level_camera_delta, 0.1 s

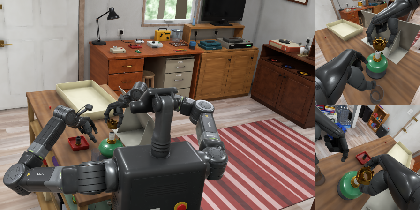R -132 821 1510, -9 99 -12, -82 0 57, 50, tips 17 14 124, 24 79 125, 6 79 125, -10 43 56, -22 42 51. L -205 843 1412, 54 84 5, 7 1 -100, 38, tips 15 -10 124, 15 -83 125, 6 -43 74, -10 -41 66, -22 -39 59. Base. Camera 1049, 4 42 91, 99 -10 0

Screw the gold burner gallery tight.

R497521499502496498485t501524495i498487498m500489497r499500501l500500500 L482504458500501501501t500500500i500500500m500500500r500500500l500500501 B500500500
